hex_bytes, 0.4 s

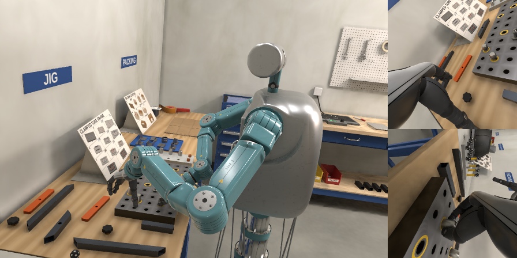R -69 680 1079, -63 71 32, -45 0 -89, 9, tips 16 29 124, 16 63 125, 7 45 64. L -192 565 905, 0 100 0, 80 0 -60, 96, tips 15 12 123, 21 -106 124, 4 -106 125. Base. Camera 733, 3 30 95, 100 -10 0

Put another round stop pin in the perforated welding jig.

800800800800800800E297F97778227F6886823800800805800800800800800800000800800800800800800800800800800800800
